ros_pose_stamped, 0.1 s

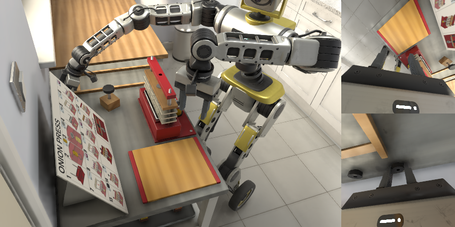R 647 -477 17, 46 -20 -87, 40 91 0, 31. L 509 124 271, 0 0 -100, 28 -96 0, 57. Base. Camera 990 495 801, -54 -51 -67, -73 68 6
right_pose: {position: {x: 0.6466, y: -0.4773, z: 0.0173}, orientation: {x: 0.200, y: 0.945, z: -0.052, w: 0.253}}
right_gripper: {position: 0.0307}
left_pose: {position: {x: 0.5088, y: 0.1236, z: 0.2715}, orientation: {x: 0.990, y: 0.140, z: -0.001, w: 0.002}}
left_gripper: {position: 0.0575}
base: {forward: 0.0000, left: 0.0000, turn_left: 0.000}

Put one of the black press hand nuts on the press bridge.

right_pose: {position: {x: 0.6415, y: -0.4736, z: 0.0313}, orientation: {x: 0.200, y: 0.945, z: -0.053, w: 0.253}}
right_gripper: {position: 0.0248}
base: {forward: 0.0000, left: 0.0000, turn_left: 0.001}
